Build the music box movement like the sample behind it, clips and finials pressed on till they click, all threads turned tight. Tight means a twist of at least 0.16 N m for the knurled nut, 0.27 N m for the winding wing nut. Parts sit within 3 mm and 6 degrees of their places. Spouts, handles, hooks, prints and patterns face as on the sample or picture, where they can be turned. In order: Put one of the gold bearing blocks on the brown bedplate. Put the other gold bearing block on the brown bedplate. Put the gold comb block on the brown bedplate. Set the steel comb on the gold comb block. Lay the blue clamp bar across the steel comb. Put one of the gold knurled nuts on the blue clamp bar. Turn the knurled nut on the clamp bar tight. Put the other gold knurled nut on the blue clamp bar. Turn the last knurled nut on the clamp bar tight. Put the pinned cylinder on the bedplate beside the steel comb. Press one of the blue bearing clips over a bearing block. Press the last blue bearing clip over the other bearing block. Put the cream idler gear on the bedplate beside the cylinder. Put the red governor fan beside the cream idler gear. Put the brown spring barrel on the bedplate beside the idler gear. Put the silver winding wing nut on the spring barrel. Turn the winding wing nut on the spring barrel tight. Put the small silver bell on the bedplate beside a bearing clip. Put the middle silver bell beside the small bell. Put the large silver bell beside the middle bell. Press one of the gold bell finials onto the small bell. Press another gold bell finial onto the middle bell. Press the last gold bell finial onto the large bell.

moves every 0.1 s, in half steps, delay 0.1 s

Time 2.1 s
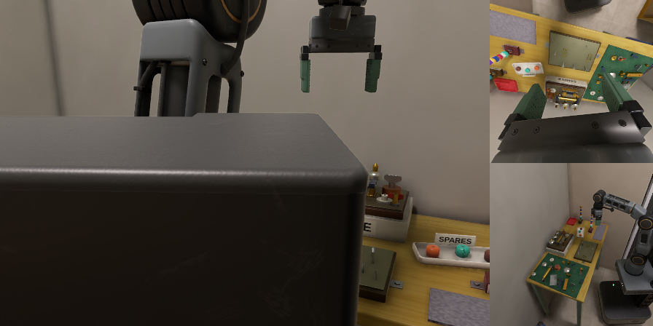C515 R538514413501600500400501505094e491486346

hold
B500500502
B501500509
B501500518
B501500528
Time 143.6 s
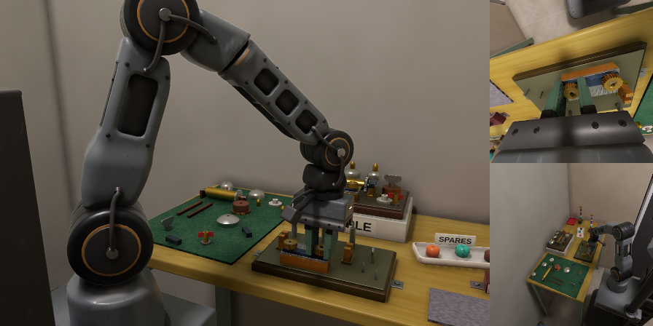C515 R535588415500600500425500566022e472488391

R506500501499604498500
R506500501499606498500
R506500501499606498500
R506500501499606498500
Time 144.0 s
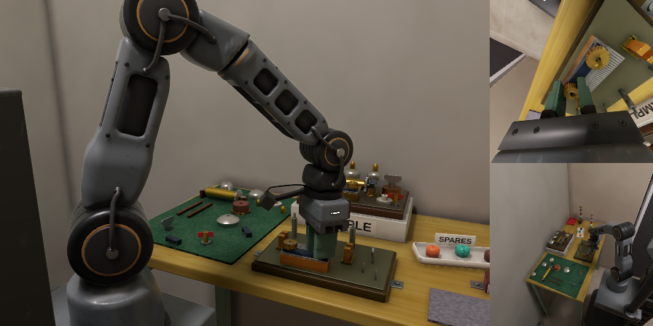C515 R535588416500600500493500600022e472488391

R506500499499606498500
R506500499499606498500
R506500499499606498500
R506500499499600498500
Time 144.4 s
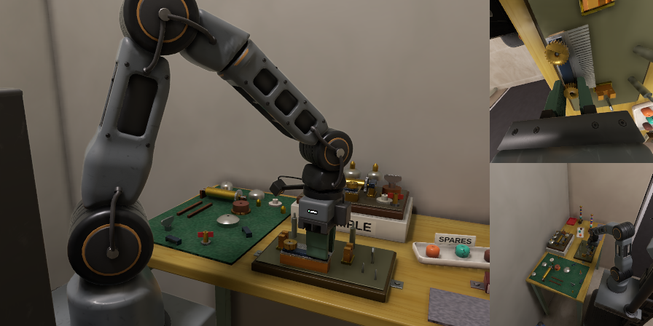C515 R535588416501600500566499575022e471488391

R505500497499576498500
R505500497499552498500
R505500497499538498500
R505500497500534500500
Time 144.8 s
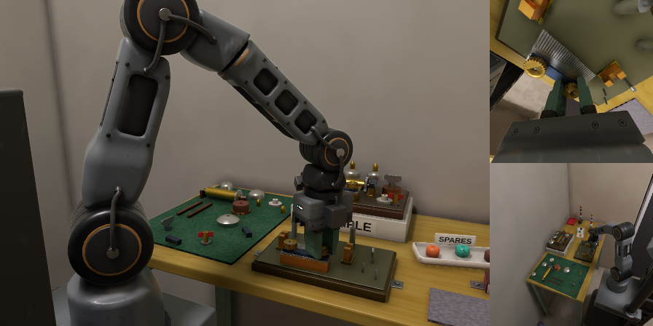C515 R535588416501600500592499539022e472488391

R505500497500534500500
R505500497499540498500
R504500495500564500500
R502500496500588500500
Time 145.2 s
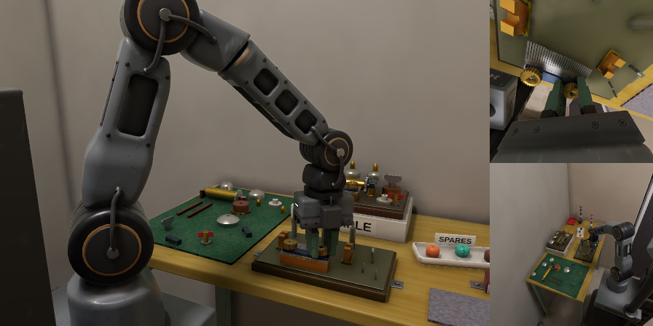C515 R535588416501600500600499505022e472488391

R502500496500602500500
R502500496500606500510
R502498496500606500500
R502498496500598500500
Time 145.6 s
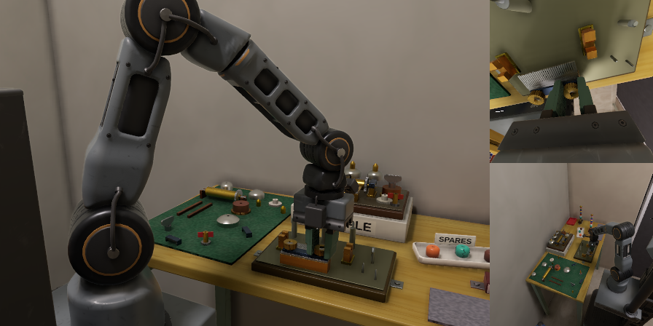C515 R536588416501600500575499434022e472488391

R501498497500562500500
hold
hold
hold
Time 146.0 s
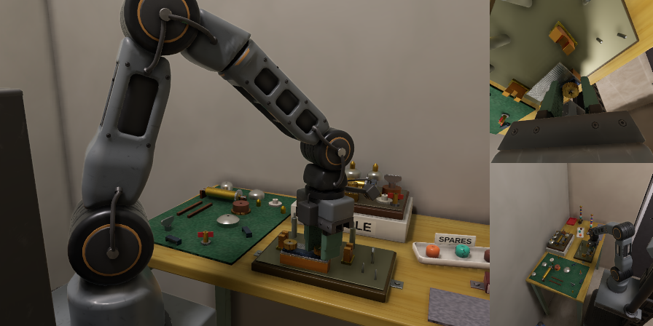C515 R536587415501600500554500416032e472488391

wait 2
R500500500500456500500
R500500500500414500500
R500500500500396500500
R500500500500396500500
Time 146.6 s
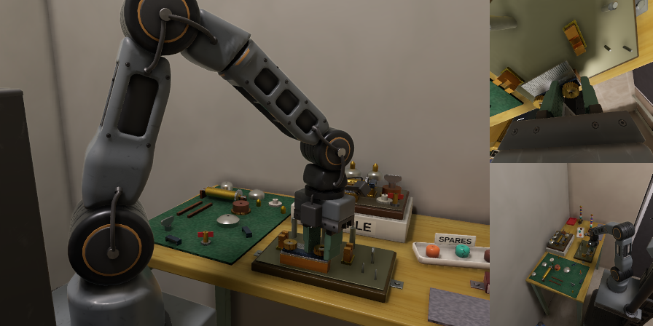C515 R536588416501600500583499444032e472488391

R500500500500394500500
R500500500500396500500
R500500500498396501500
R500500500498396501500
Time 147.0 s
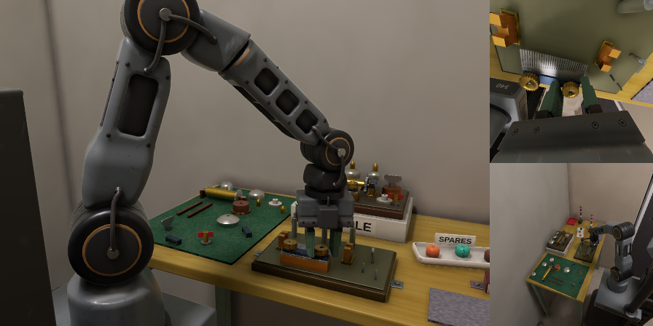C515 R536588416501600500598499519032e472488391

R500500500500394500500
R500500500500396500500
R500500500500396500500
R500500500500394500500
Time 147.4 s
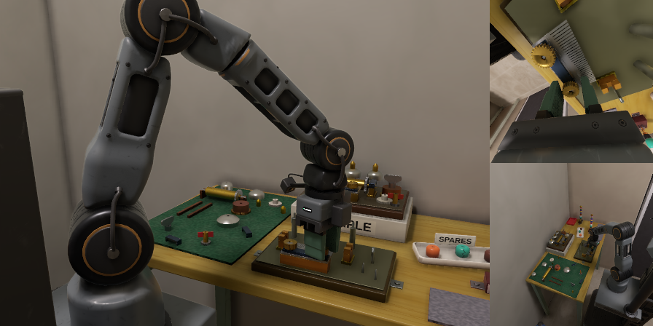C515 R536588416501600500556500583032e472488391

R500500500500394500500
R500500500500394500500
R500500500500394500500
R500500500500396500500
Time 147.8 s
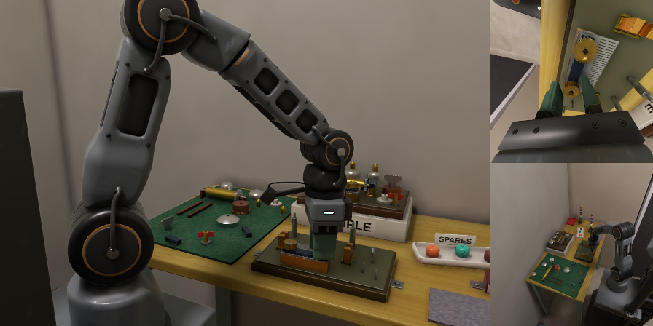C515 R536588416501600500481500598032e472488391

R500500500500396500500
R500500500498394501500
R500500500498394501500
R500500500500396500500
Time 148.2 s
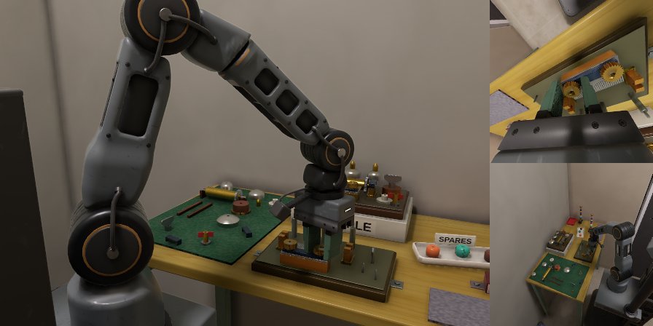C515 R536588416501600500417501556032e472488391

R500500500500396500500
R500500500500396500500
R500500500500394500500
R500500500500394500500
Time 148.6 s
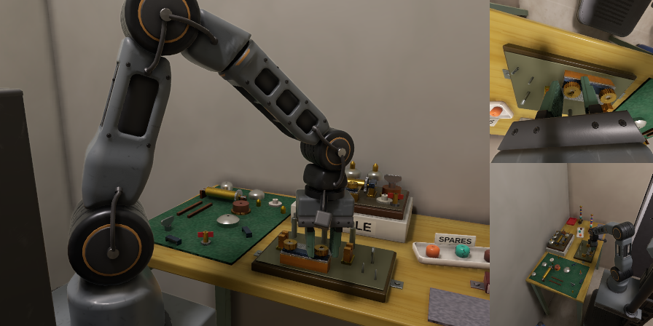C515 R536588416501600500402501481032e472488391

R500500500500396500500
R500500500500394500500
R500500500500394500500
R500500500500396500484
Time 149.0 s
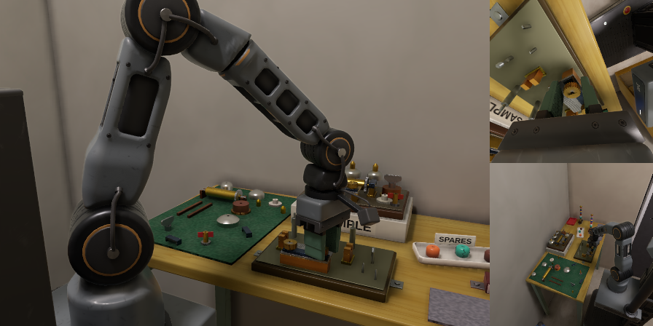C515 R536588416501600500444500417032e472488391

R500500500500396500500
R500500500500402500500
R500500500500438500500
R500500500500478500500
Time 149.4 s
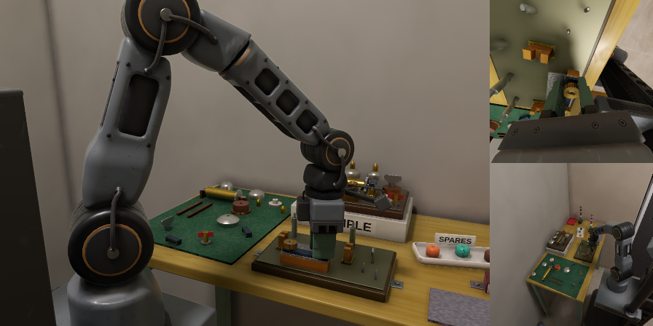C515 R536588416501600500513500401022e472488391

hold
R500500500500500500491
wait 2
R500500500500544500500
R500500500500588500500
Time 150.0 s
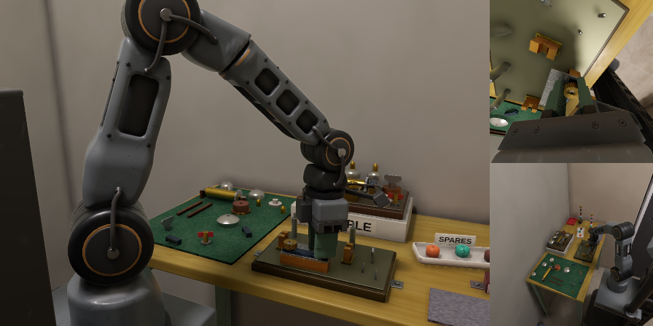C515 R536588416501600500514500401022e472488391

R500500500500606500500
R500500500500604500500
R500500500500604500500
R500500500500606500500
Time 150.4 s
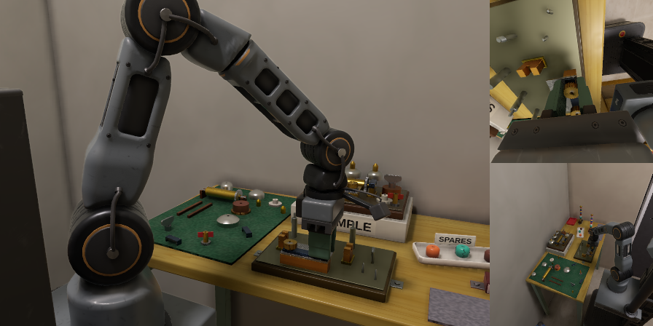C515 R536588415501600500441500419022e472488391

R501500502500606500500
R501500502500600500500
R501500502500576500500
R503500501500550500500
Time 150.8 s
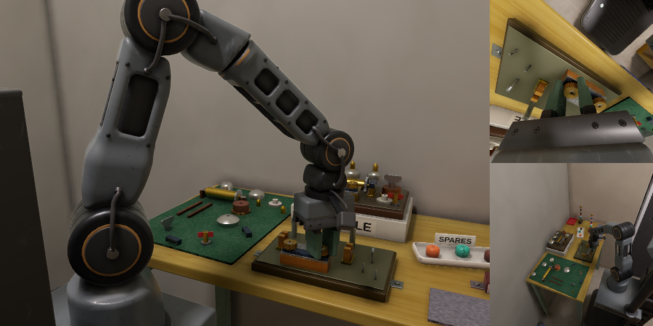C515 R535588415501600500402501481022e472488391

R503500501500538500500
R503500501500536500500
R504500502500534500500
R504500502500538500500
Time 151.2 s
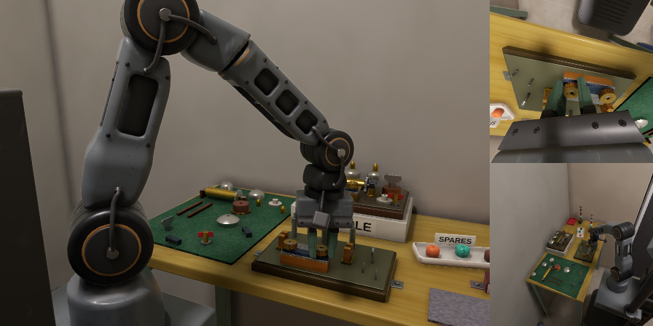C515 R535588415501600500401501510022e472488391

R504500502500564500500
R504500502499590498500
R504500502499602498500
R504500502500604500500
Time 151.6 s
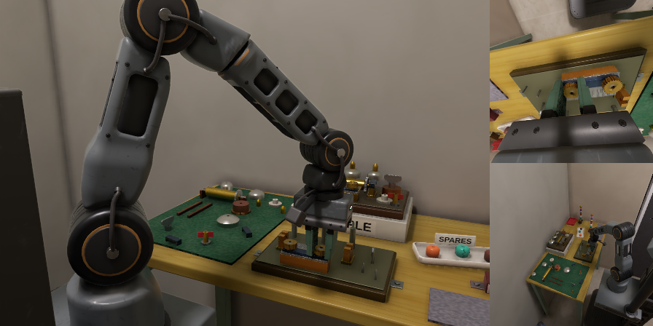C515 R535588415501600500419500559022e472488391

R506500501499606498500
R506500501499606498500
R506500501499606498500
R504500500499604498500
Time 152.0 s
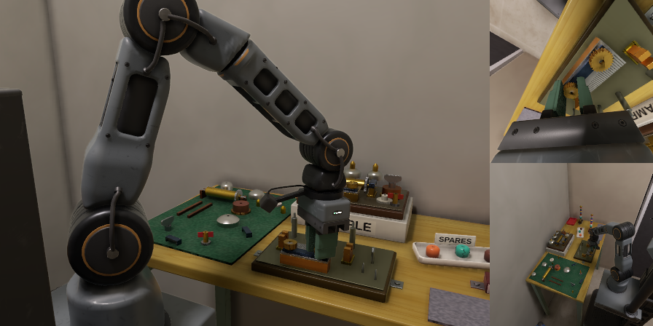C515 R535588416500600500485500599022e472488391

R504498500499604498500
R506498499499604498500
R506498499499604498500
R506498499499606498500
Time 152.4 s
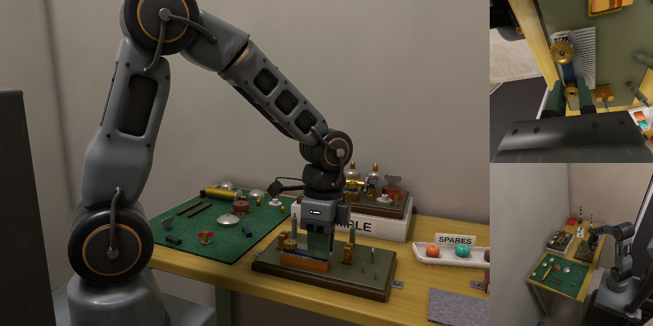C515 R535588416501600500558500581022e472488391

R505498497500606500500
R503498498500606500500
R503498498499606498500
R503498498500606500500
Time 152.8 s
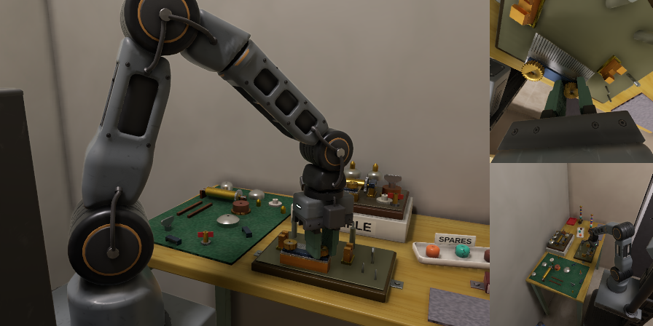C515 R535588416501600500599499516022e472488391

R502498496500604500500
R502498496500604500510
R502498496500604500500
R501498497500598500500
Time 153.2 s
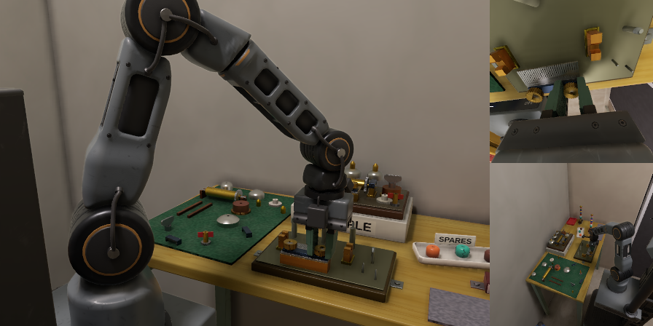C515 R536588416501600500581500441022e472488391

R501498497500562500500
R501498497500522500500
hold
hold
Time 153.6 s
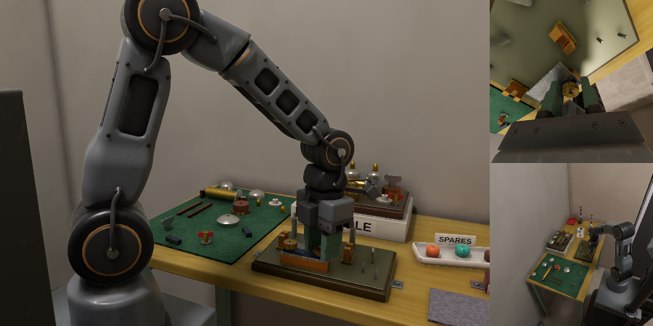C515 R536588415501600500554500416032e472488391

hold
hold
R500500500500458500500
R500500500500416500500
R500500500500400500500
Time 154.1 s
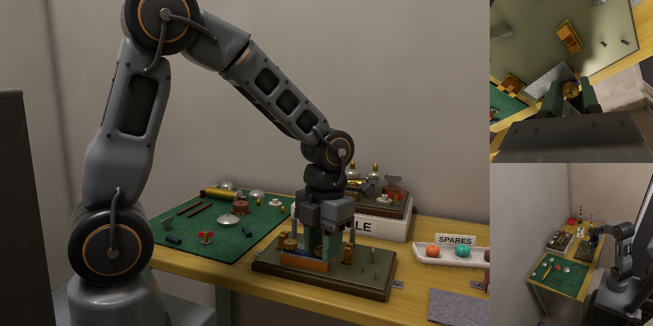C515 R536588415501600500577499436032e472488391

R500500500500398500500
R500500500500398500500
R500500500500398500500
R500500500500398500500
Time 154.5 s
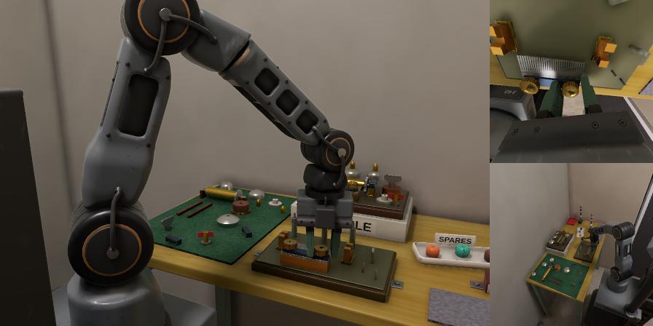C515 R536588415501600500600499506032e472488391

R500500500500398500500
R500500500500398500500
R500500500500400500500
R500500500500398500500
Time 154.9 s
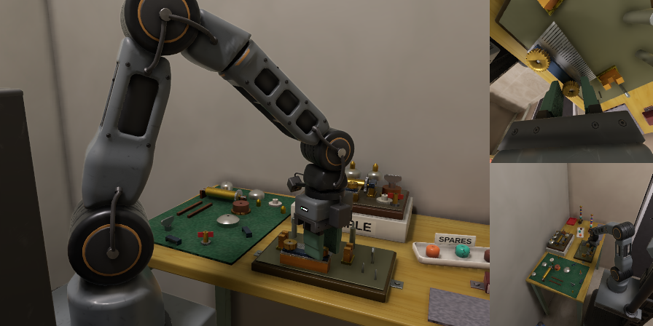C515 R536588415501600500568499573032e472488391

R500500500500398500500
R500500500500398500500
R500500500499398498500
R500500500499398498500
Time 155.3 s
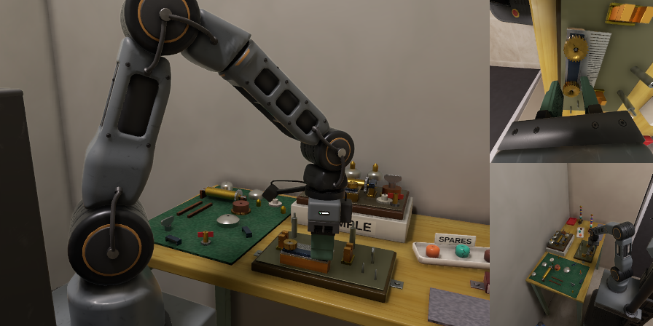C515 R536588415501600500499500600032e472488391

R500500500498398501500
R500500500498398501500
R500500500500398500484
R500500500500398500500
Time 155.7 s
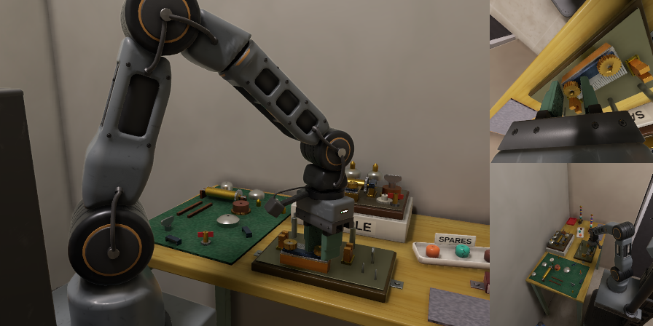C515 R536588415501600500430501572032e472488391

R500500500500406500500
R501500502500442500500
R502500499500478500500
hold
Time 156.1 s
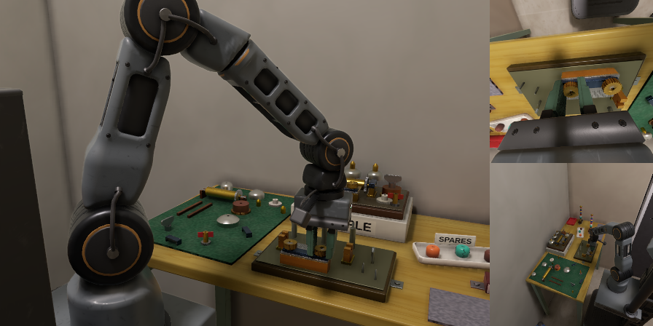C515 R535588416501600500406501533022e472488391

hold
R502500499500502500490
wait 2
R502500499500542500500
R502500499500586500500
R502500499500602500500
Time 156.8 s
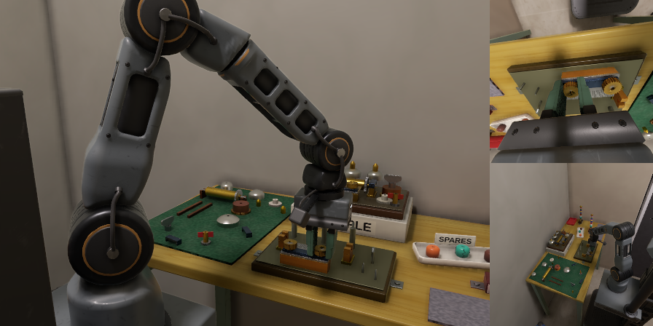C515 R535588416501600500414501551022e472488391

R502500499500604500500
R502500499500604500500
R502500499500604500500
R502500499500604500500
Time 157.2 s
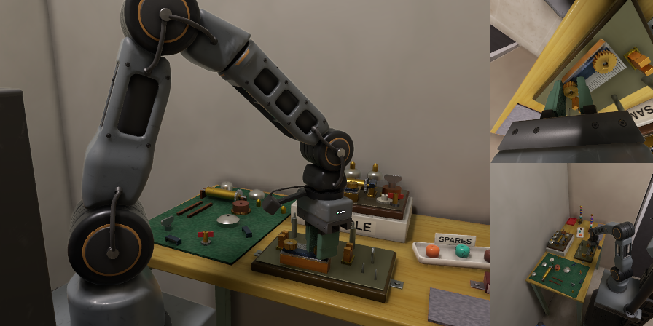C515 R535588416501600500473500596022e472488391

R502500499500604500500
R502500499500604500500
R502498499500604500500
R502498499498604501500
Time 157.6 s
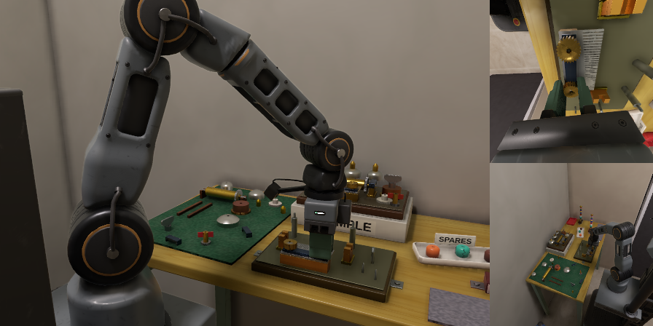C515 R535588416501600501547499588022e471488391

R502498499500598500500
R500500500500470500500
hold
hold
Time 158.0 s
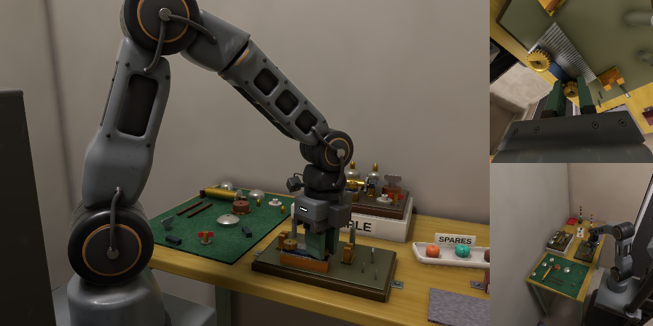C515 R535588416501600500564499577022e472488391

hold
hold
hold
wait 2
R500500500500516500500
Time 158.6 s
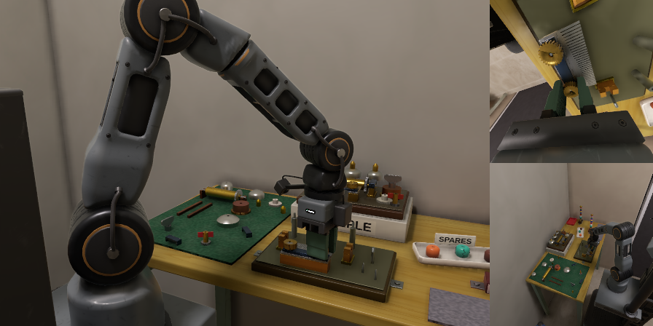C515 R535588416501600500559499580022e472488391

R500500500500532500500
R500500500500540500500
R500500500500538500500
R500500500500524500500
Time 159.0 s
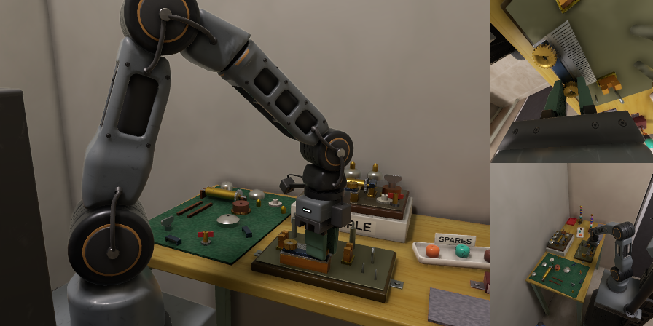C515 R535588416501600500575499566022e471488391

hold
hold
R500500500500504500510
hold
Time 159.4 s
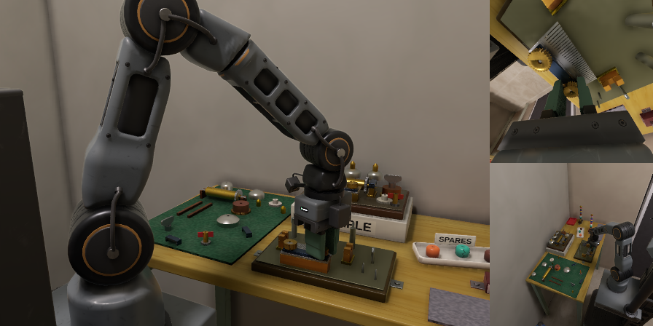C515 R535588416501600500579499562022e472488391

hold
hold
hold
hold
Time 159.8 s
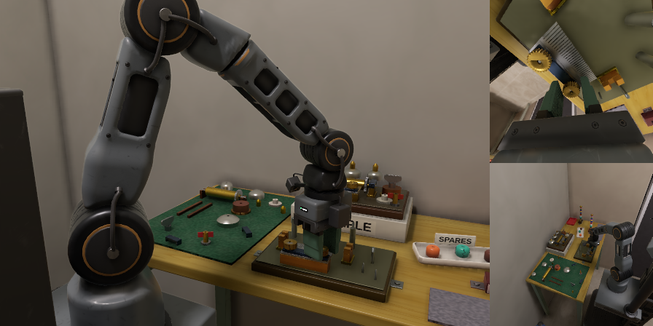C515 R535588416501600500580499561032e472488391

R500488500
R499474503500500500506
R492456514500498500500
R484448531498496501500
